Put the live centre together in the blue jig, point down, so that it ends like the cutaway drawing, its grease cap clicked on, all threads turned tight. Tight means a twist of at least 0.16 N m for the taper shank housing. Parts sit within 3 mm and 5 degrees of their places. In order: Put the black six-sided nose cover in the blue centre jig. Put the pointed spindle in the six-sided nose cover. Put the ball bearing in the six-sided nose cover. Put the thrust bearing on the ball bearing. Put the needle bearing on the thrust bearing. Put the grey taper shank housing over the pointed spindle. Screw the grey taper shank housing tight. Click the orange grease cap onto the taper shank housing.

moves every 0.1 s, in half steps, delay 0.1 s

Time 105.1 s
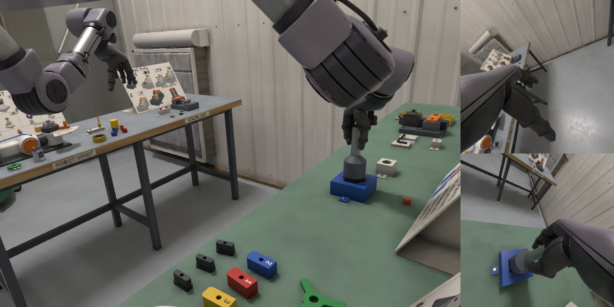C521 R574579454502600499464501593028t515525624i522569625m505569625r489540566l473538559e539515371 L406541534500600500471500404096t515512623i526395624m505394625r484394622l460398603e391530440

R499496502501438504500
hold
hold
hold
Rt500502500i500498500m500497500
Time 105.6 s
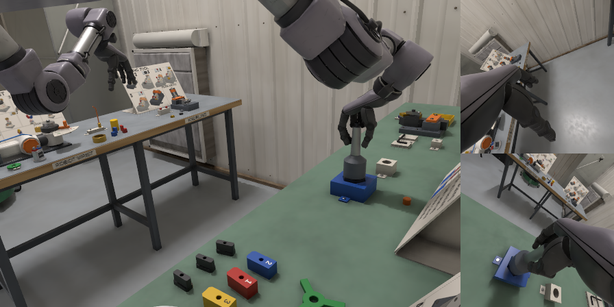C521 R574578455500600500433500574028t515525624i522569625m505569625r489540566l473538559e540514381 L406541534500600500471500404096t515512623i526395624m505394625r484394622l460398603e391530440

Rt500505500i500495500m500495500
Rm500495500
Rt500505500i500495500m500494500
Rt500502500i500499500m500494500
Rt500508498i500495499m500496498
